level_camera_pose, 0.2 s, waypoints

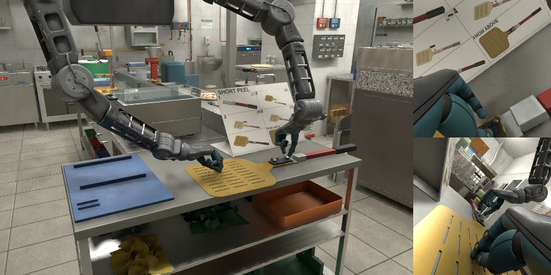R 33 472 1096, 54 84 5, 80 -53 29, 0, tips 15 51 122, 25 53 126, 6 54 126, -10 41 62. L 313 437 1183, 1 100 1, 47 1 -88, 8, tips 14 -31 124, 15 -63 125, 6 -44 75, -10 -40 66. Base. Camera 484, 0 30 95, 100 1 0
R508618524554584505580447529000t500500500i500500500m500500500r500500500 L578609546501600501547501412008t500500500i500500500m500500500r500500500 B500500500

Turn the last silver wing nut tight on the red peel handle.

R507621524553585504581449530000t500498500i498493498m500494497 L578608546500600501587500450009t501500500
